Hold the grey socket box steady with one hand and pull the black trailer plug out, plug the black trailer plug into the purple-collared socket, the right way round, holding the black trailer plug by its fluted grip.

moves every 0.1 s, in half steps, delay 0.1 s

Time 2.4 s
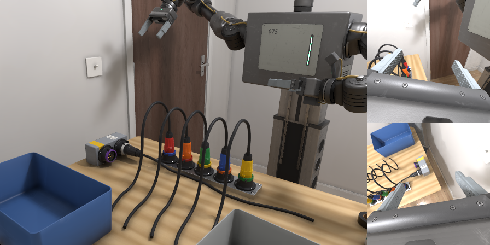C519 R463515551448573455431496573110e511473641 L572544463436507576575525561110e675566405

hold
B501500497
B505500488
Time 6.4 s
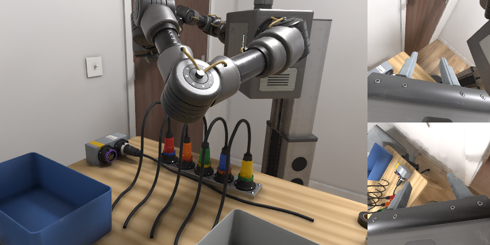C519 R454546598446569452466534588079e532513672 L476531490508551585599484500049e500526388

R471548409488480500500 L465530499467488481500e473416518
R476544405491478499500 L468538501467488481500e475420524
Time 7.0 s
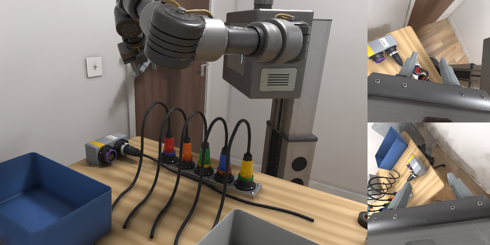C519 R446560569459564435448542575079e507536659 L466543491511575565592467522049e492504397

R494540400499480504500 L479564498467484485500e473458552
R494540403499480504500 L481568500467482488500e472476553
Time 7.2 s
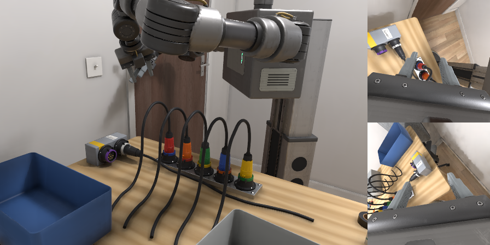C519 R445564559463563432442541570079e500542652 L464549491513582556589465531049e489500402

R495538401501480506500 L484572499467482488500e473478556
R498538401503480507500 L487576498466480490500e472484561
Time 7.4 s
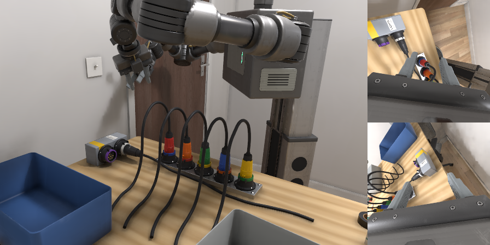C519 R445568549467563430437540566079e494547645 L462556491513587547585465540049e486498407

R501540400505480511500 L487576498467480492500e473482566
R503544401506480513500 L488582500467480492500e473490571
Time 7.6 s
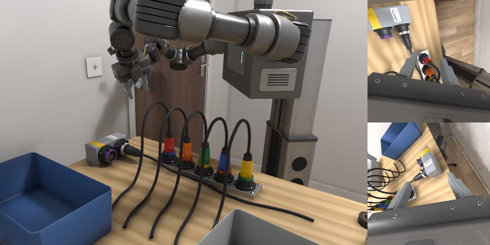C519 R444572539470563428431538562079e489551637 L461564490514592538580467550049e484496414

R501544405506482516500 L489580498467480492500e474502569
R498546408507484519500 L492582497467480495500e474514576
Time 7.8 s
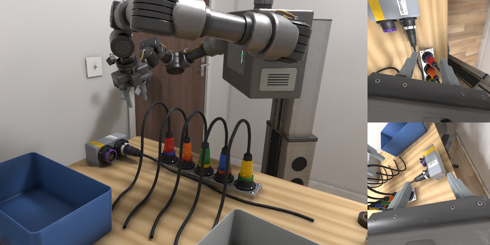C519 R444576529472563428425533557079e486556629 L459572490514595528576471559049e481496421

R493548409508486524500 L494584498466478497500e477510578
R483556420506490530500 L495584497465478499500e478514584
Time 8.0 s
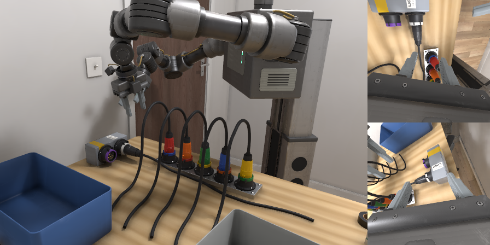C519 R444581520472563428420526554079e483560621 L459581490515597518571477567049e478498429

R472560434504494534500 L497580498467478500500e482526579
R467562459504502531500 L498570499471482500500e486526572
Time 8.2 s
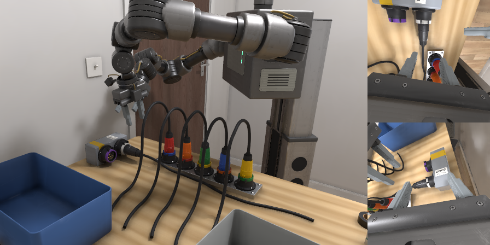C519 R442587511468561428416516551079e485566615 L458589490515599507565485575049e476500437

R464558479501508527500 L501560498476484501500e492518571
R467550495500510519500 L499544497480488501500
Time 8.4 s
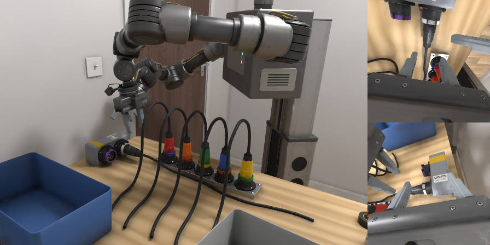C519 R438594507459558429415505553079e488572613 L458598490515599496559494581049e475502444

R475536505498508513500 L501532498486492503500
R487518506 L501516498492496502500
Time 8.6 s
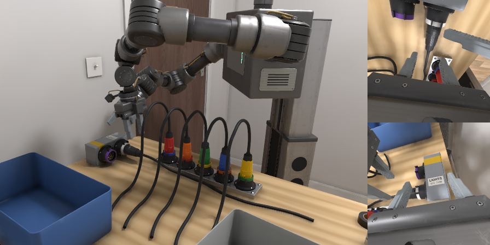C519 R435598507456556430416502554079e491575612 L458601490515599493557498582049e475504448

R495508504499502504500
L500500500
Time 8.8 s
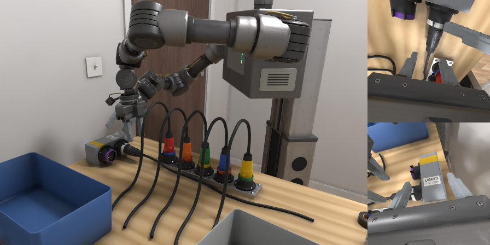C519 R434599507454555430417500555079e492576613 L458602489514598490556500583049e475504449

R500500500
hold
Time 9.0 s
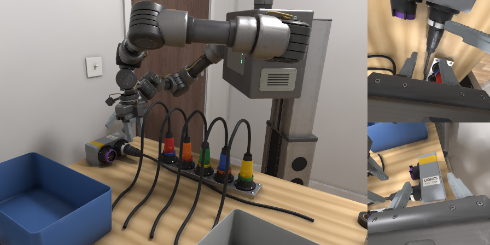C519 R434600508453555430417500555079e492576613 L458602489514598490556500583049e475504449

hold
R498510496 L494508506
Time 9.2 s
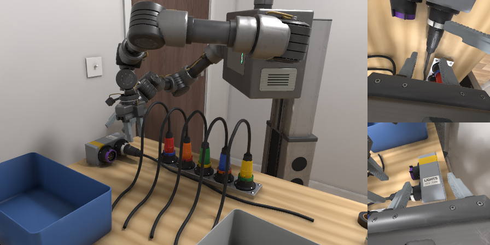C519 R434600508453555430417500555079e492577613 L458602489514599490556500583049e475504449

R495520489 L490520512
R489532481 L490534515
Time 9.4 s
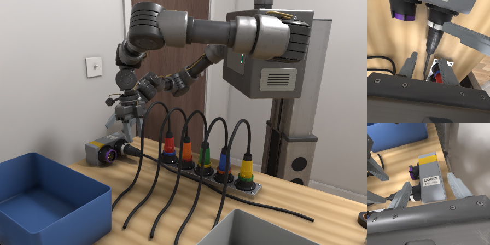C519 R434601507453555430417500555079e493577612 L457604490514599490556500583049e475506451

R483534475 L491544513
R479534470 L496550507
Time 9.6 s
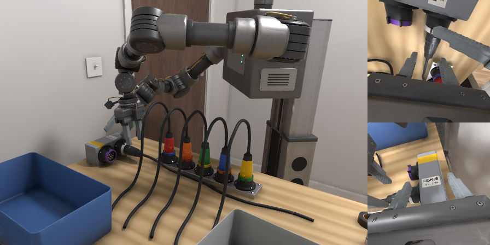C519 R432606503454555430417500555079e493579609 L456610492514598490556500583049e475509454

R479530467 L500550500
R480526468 L505544496
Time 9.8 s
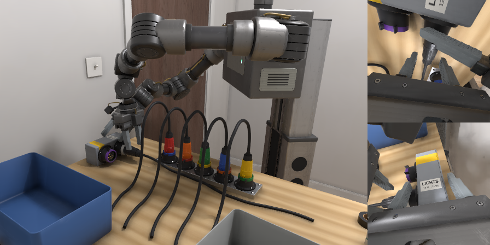C519 R430608501454555430417500555079e492580605 L456613492514598490556500583049e475513455

R482522473 L507540497
R486516481 L504528498
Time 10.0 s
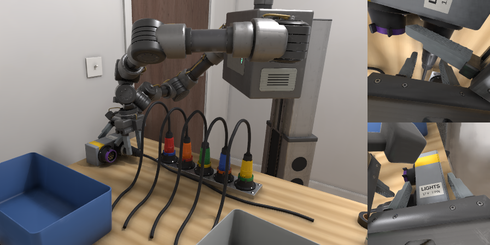C519 R428610498454554430417500555079e492580602 L456617492514598490556500583049e475516455

R490512486 L503522499
R496508492 L501510498
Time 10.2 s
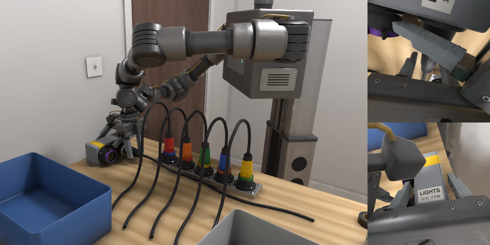C519 R427612496454554430417500555079e491580600 L457620492514598490556500583049e475518455

hold
L500500500
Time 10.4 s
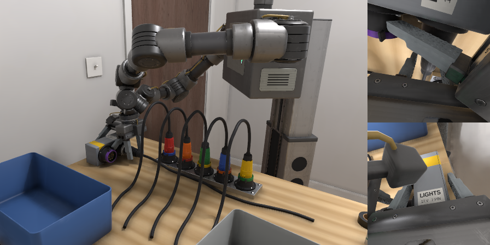C519 R427612496454554430417500555079e491580599 L457620491514598490556500583049e475518455

R502502501500500500460 L500500500500500500460
R500500500500500500460 L500500500500500500460
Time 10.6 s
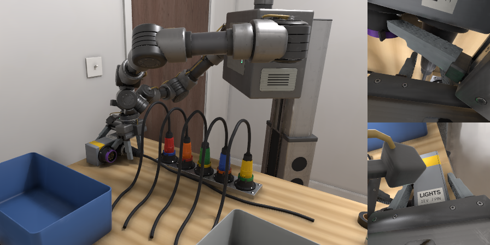C519 R427612496453555430417500556078e491580599 L457620492514599490556500583049e475518455

R500500500500500500460 L500500500500500500460
R500502500502500501460
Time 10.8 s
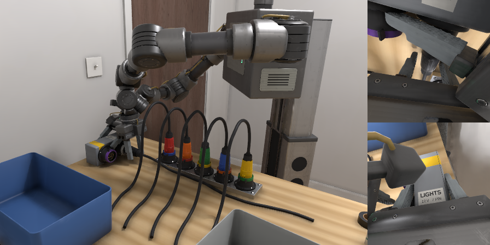C519 R427612496453555430417500556066e491580599 L457620492514599490556500583049e475518455

R500502500502500501490
R500502500500500500490
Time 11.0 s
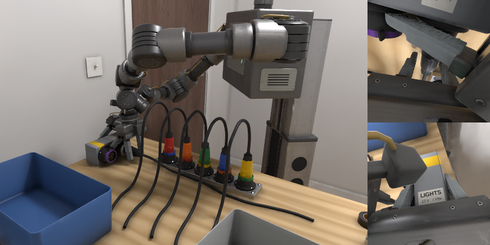C519 R427612496453555430417500556065e491580599 L457620492514599490556500583049e475518455

R499502502500500500490
L500500500500500500465
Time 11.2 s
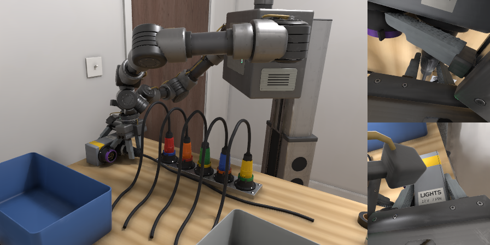C519 R427612496453555430417500556065e491580599 L457620492514599490556500583032e475518455

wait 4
R497500505502498504500 L506502494498500499500
R495500508504496508500 L511502491498498496500
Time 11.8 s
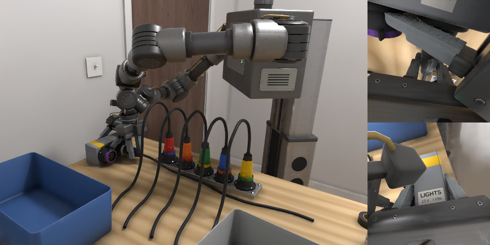C519 R427612496453555430417500556065e491580599 L457620492514599490556500583032e475518455

R491498511506496509500 L521498490494494494500
R487498513508496510500 L529496488492492490500
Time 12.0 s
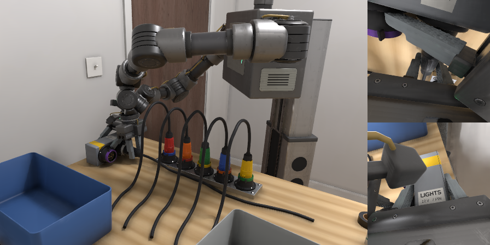C519 R427612496453554430417499555065e491580599 L457620492514599491555500583032e475518455

R485498516508496510500 L521496478494502491500
L511500469496512495500
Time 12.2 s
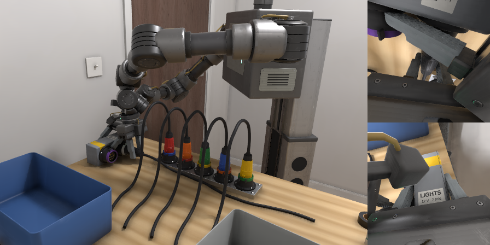C519 R428612495454555430416499554066e491580600 L458620492517598489553500585032e475518456

L510512473501508503500
L516520487503496507500
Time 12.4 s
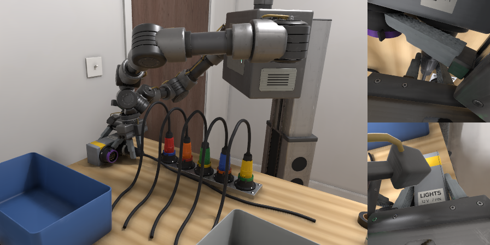C519 R428612495453555431416498555066e491580599 L458620490514598490558500581032e475518454

L523508494497488498500
L525494495490488486500
